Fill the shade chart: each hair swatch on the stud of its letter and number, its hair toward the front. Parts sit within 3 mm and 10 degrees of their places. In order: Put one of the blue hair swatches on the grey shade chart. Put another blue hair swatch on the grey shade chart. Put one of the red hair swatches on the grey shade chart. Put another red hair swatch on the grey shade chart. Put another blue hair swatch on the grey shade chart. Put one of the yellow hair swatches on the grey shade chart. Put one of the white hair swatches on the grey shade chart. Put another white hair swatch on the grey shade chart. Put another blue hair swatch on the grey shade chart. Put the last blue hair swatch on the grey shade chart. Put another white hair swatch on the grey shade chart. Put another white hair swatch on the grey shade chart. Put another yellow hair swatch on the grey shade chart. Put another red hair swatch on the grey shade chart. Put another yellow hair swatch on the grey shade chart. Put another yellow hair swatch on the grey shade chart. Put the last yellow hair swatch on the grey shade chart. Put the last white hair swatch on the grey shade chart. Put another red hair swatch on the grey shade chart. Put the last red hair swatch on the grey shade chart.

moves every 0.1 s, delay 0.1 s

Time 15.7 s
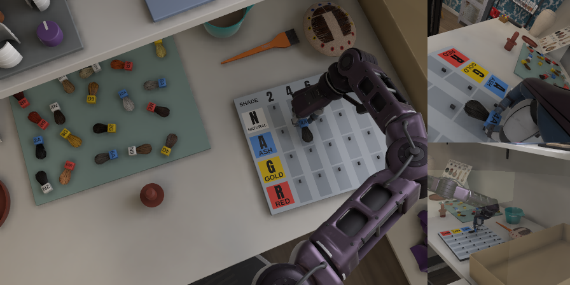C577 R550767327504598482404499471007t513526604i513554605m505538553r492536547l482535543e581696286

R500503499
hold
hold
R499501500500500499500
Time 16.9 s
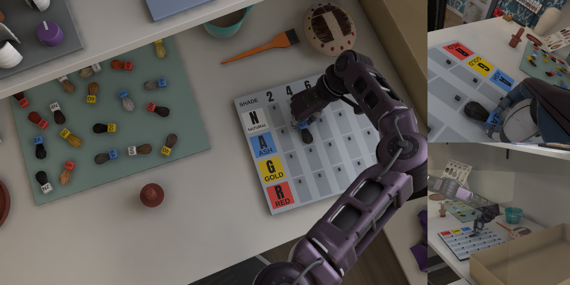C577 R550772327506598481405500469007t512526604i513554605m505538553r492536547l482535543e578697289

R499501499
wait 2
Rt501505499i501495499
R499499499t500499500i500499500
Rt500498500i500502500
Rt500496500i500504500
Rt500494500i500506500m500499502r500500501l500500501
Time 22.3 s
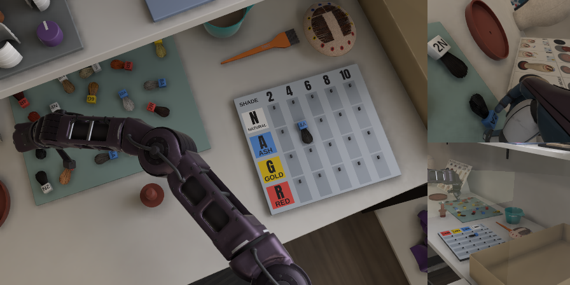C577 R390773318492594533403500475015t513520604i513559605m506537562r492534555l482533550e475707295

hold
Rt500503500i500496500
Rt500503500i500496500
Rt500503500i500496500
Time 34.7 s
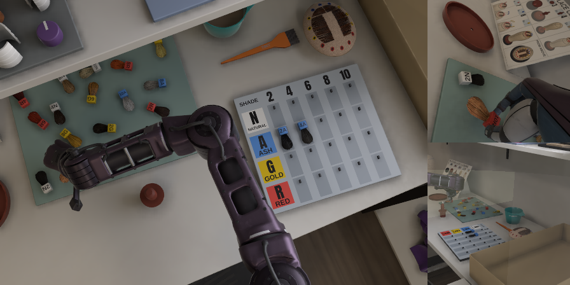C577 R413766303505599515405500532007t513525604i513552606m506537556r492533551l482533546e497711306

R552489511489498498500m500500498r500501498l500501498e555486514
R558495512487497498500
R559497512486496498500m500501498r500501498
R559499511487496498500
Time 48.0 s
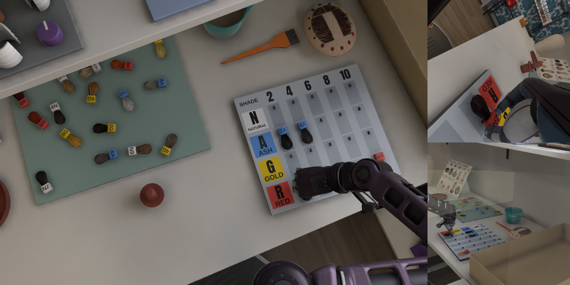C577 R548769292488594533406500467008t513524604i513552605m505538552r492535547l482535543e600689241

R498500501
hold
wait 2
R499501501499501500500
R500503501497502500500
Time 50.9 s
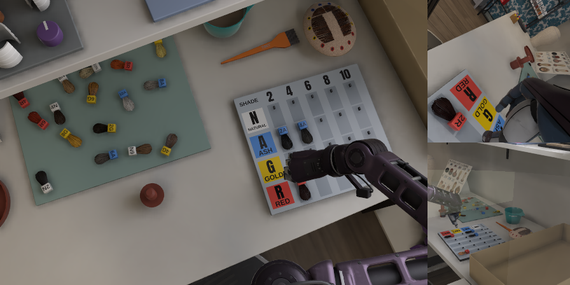C577 R542758299494597523404501473019t512517604i512562606m505536561r492534554l482533549e599685247

R461491532486511492500
R463495528486512491500
R464497526487513490500
R464499524488514490500
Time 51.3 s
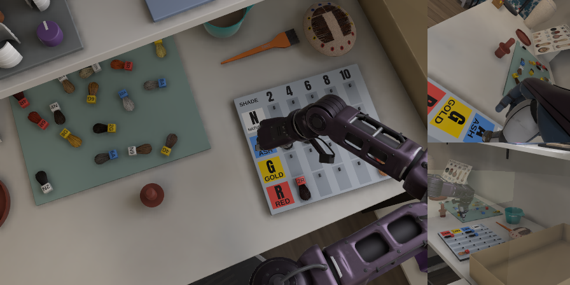C577 R527755311508600503401508487019t512517604i512562606m505536562r492534556l482533550e592689269

R463499522489514489500
R462500520491515489500
R460500518493516489500e465513537
R458500516495517489500
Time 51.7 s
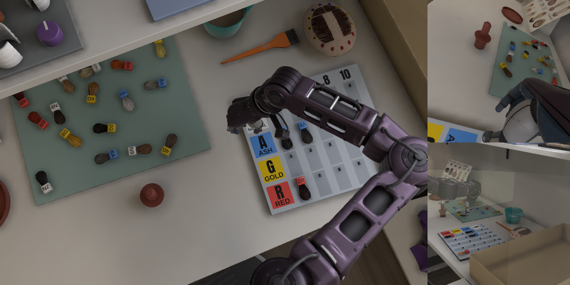C577 R513755320522596485403522504019t512517604i512562606m505536562r492534556l482533550e580697287

R456499514497517489500
R455500510499517490500
R454500507502518491500
R455500504505519492500e462496521
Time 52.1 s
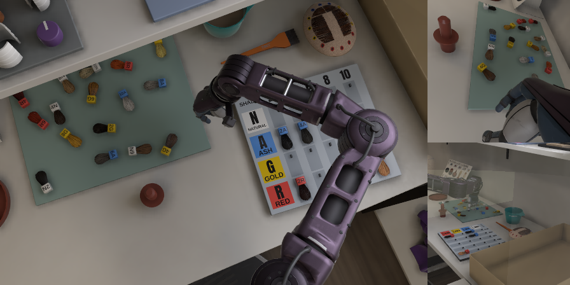C577 R495755325531592474411537525019t512517604i512562606m505536562r492534556l482533550e564701300

R456500501507519493500e464489518
R458499498508518495500e463485516
R460499495509518496500e465484513
R462499493511518497500e465481511
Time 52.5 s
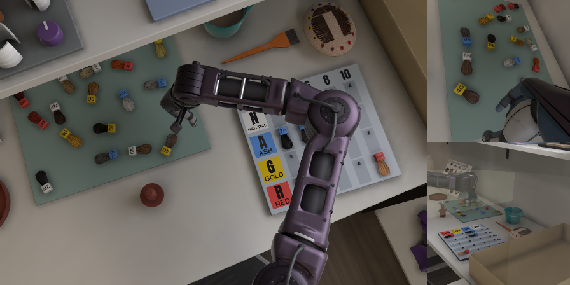C577 R478755325532591474424541550019t512517604i512562606m505536562r492534556l482533550e548698308

R463499491512517499500
R465499490513516500500
R466500488513516501500
R466501486513517502500
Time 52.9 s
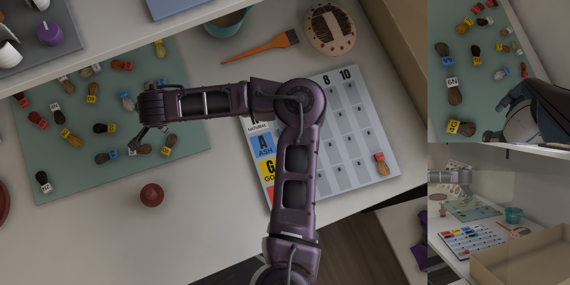C577 R463755323529594482440532573019t512517604i512562606m505536562r492534556l482533550e533693312

R465502484513516504500
R463504482513515505500
R462508480513515505500
R462514478512513505500e420443479
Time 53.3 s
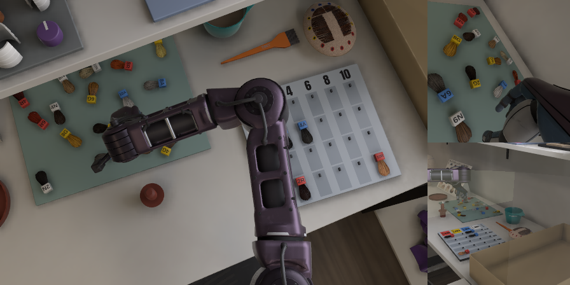C577 R449757317522597494456515589019t512517604i512562606m505536562r492534556l482533550e517694313

R464520479511511504500e423454474
R476521487508508503500e450488480
R487524489504505502500
R496515496
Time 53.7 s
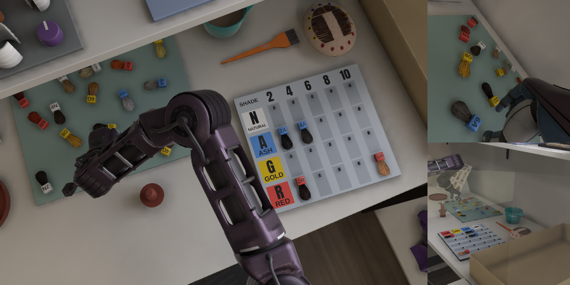C577 R436765310517598504468501595019t512517604i512562606m505536562r492534556l482533550e490682305

hold
hold
hold
hold
hold
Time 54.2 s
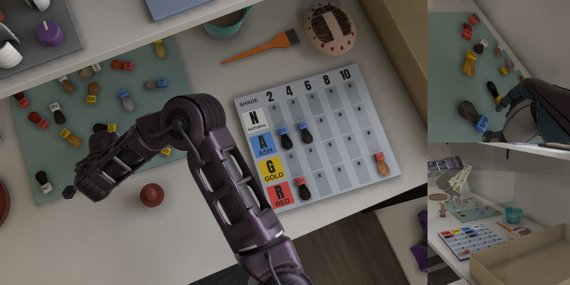C577 R435768310516599505470500595019t512517604i512562606m505536562r492534556l482533550e488685304

R500500498
hold
R500500498
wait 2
R500505498
R500510498
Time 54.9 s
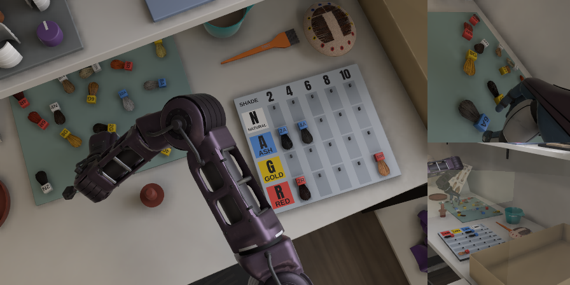C577 R435768309516599505470500595019t512517604i512562606m505536562r492534556l482533550e488685304

R500513499
R500512499t500505500i500493499
R501509499
R500505499
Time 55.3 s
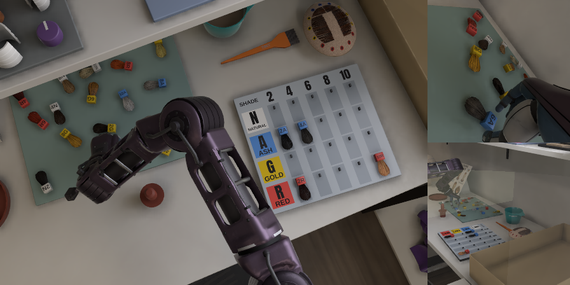C577 R435772309516599505470500595018t512518604i512561606m505536562r492534556l482533550e487689304

R500502499t500504500i500496500
R500501499t500503500i500497500
Rt500504500i500497500
Rt500501500i500500501
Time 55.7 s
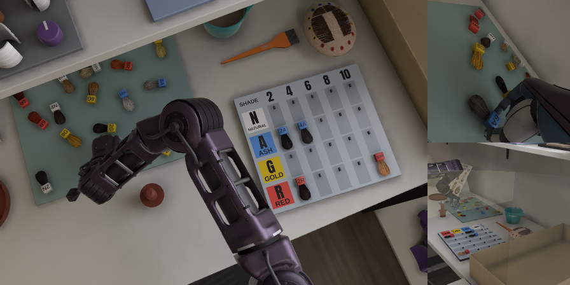C577 R436774309516599505470500595009t512523604i513554605m505536562r492534556l482533550e487690304

Rt501503499i501497499r500500499
Rt501507498i502492498m500500498r500500498l500500498
Rt501511497i502488496m500500497l501500498
R500494499r500500497
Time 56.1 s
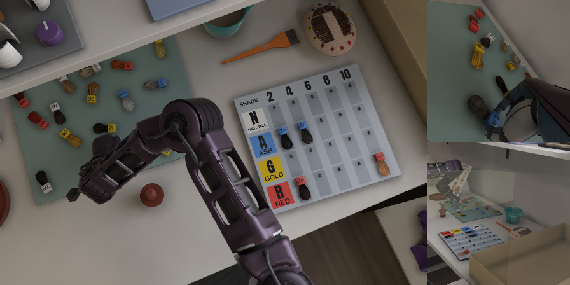C577 R436774309516599505470500595008t513524604i514553605m506536561r492534554l482533549e487690304

R500483499t501511497m500500497l501501498
R501475500499498502500m500500497r500500498
R503472502497497504500r500500498l500500498e518477506
R503477505495495507500m500500497r500500498l500500498
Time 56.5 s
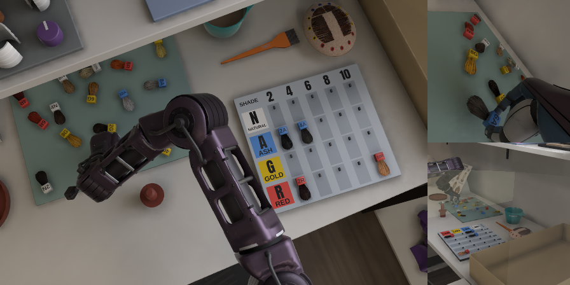C577 R436767309515599504468501595007t513525604i513553605m506536558r492534552l483533547e489686305

R501484509493494510500
R497491512493492512500m500500497r500500498l500500498
R493494515493490514500
R491497517494489516500
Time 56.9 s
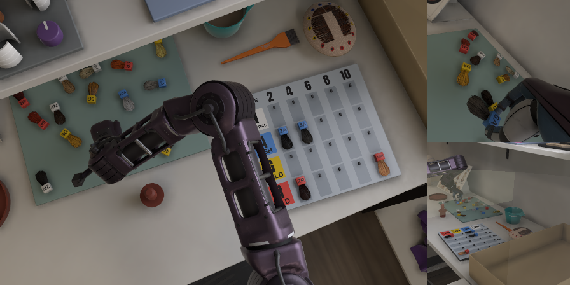C577 R435762313500600496459504591007t513525604i513553605m506536554r492534550l482533545e500681308

R493499521496488517500m500501499r500501498l500501499
R498500524499488517500
R504500527501487517500e535514505
R512500529504486516500
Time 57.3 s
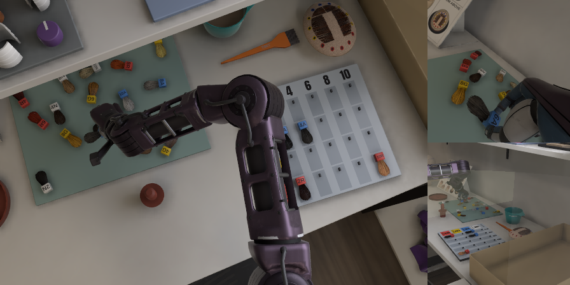C577 R432761322479597490444497583008t513525604i513553605m506537553r492535548l482534544e513686312

R519500530507486514500r499501499l500501499
R528500530509487512500
R535501529511487511500
R542501526513486508500
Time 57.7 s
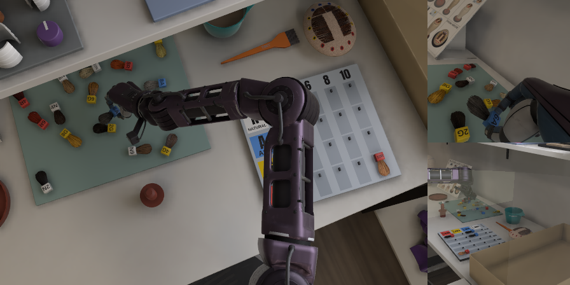C577 R441761335463593493432478569008t513525604i513553605m506537553r491535547l482535543e529693312

R548500523515486506500
R552499519515486503500
R555500515515486501500
R557500511514486498500
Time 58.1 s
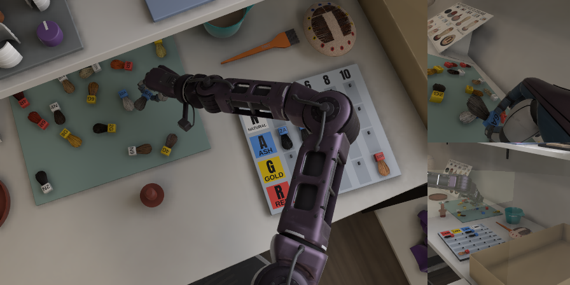C577 R460761344457590504422461548008t513525604i513553605m506537553r491535547l482535543e548699308

R558500506513486497500
R558499502512486495500
R559499499512486494500
R559499497510486492500
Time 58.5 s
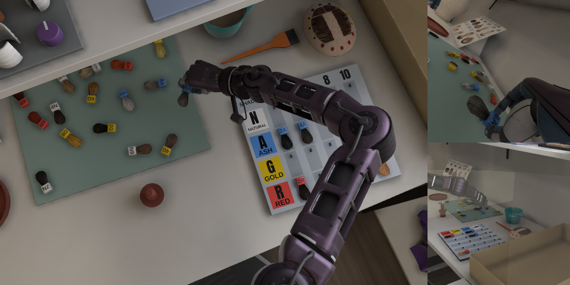C577 R484761347460591513413458524008t513525604i513553605m506537553r491535547l482535543e564698301

R558500494509486491500
R558500492508487491500
R557499489507487491500
R557499488505487490500
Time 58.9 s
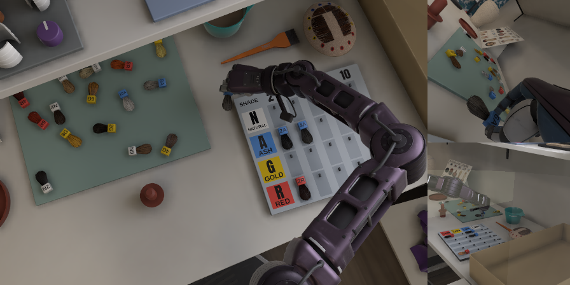C577 R509761345467593518406467502008t513525604i513553605m506537553r491535547l482535543e575696292

R557499486504487489500
R555499485503487488500e517498479
R554499484503487488500e515497481
R554500483501488488500
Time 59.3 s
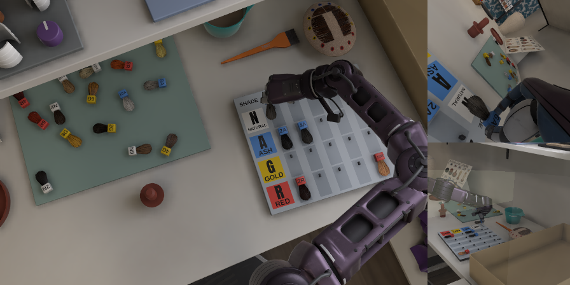C577 R532761339478596519403481483008t513525604i513553605m506537553r491535547l482535543e584696282

R555502482500488489500
R551504485499490490500
R544508488499492491500
R533512492499494493500
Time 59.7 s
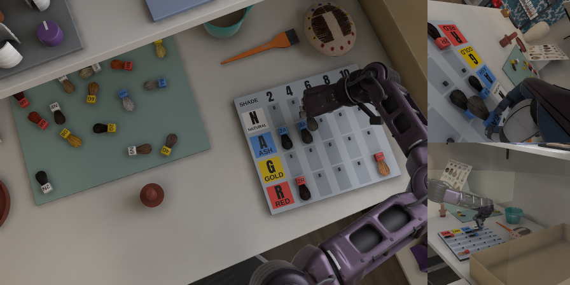C577 R555763332489598517405495468008t513525604i513553605m506537553r491535547l482535543e589696275

R519517496
R508516499
R502509500500500499500
R499502500
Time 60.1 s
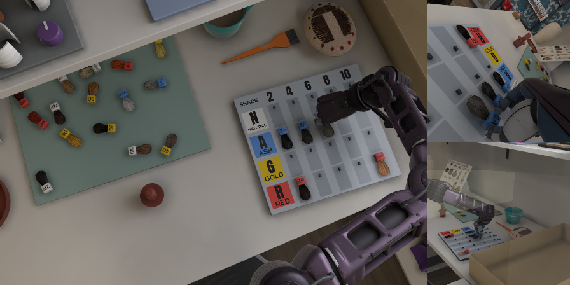C577 R563769330493598516407499464008t513525604i513553605m506537553r491535547l482535543e589696275

hold
Rt502511497r500501500
hold
hold
